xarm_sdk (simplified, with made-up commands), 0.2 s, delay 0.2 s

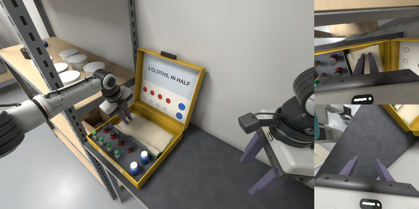R 338 -222 171, 0 0 -100, 100 -8 0, 69. L 638 168 30, 19 -14 -97, 78 -57 24, 15. Base. Head 3 41. Camera 154 4 557, 75 4 -66, 5 -100 0
right.set_servo_cartesian([338.0, -222.5, 171.4, -180.0, -0.1, 85.5])
right.set_gripper_position(459)
left.set_servo_cartesian([638.0, 167.9, 30.3, 166.1, 0.0, 53.9])
left.set_gripper_position(98)
base.move(0.0, 0.0, 0.0)
head.move(2.9, 41.2)

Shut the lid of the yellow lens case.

right.set_servo_cartesian([338.1, -222.4, 171.5, -180.0, -0.1, 85.5])
left.set_servo_cartesian([630.1, 169.3, 92.8, 164.9, -0.3, 53.9])
left.set_gripper_position(118)
head.move(2.9, 41.3)
